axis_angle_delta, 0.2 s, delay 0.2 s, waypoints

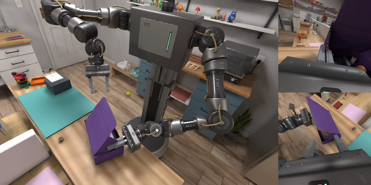R 475 -92 1093, 43 50 -75, 76 -65 1, 62. L 613 93 973, 86 -51 -4, -51 -86 -1, 2. Base. Camera 816 311 1510, -68 -37 -63, -54 83 9

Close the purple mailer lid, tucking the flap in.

right position: 5.1 4.5 3.1; rotation: -0.09 0.12 0.99 7.5
left position: 0.0 0.0 0.1; rotation: 0.16 0.99 0.03 0.6; gripper: 0.0
base: 0.0 0.0 0.0
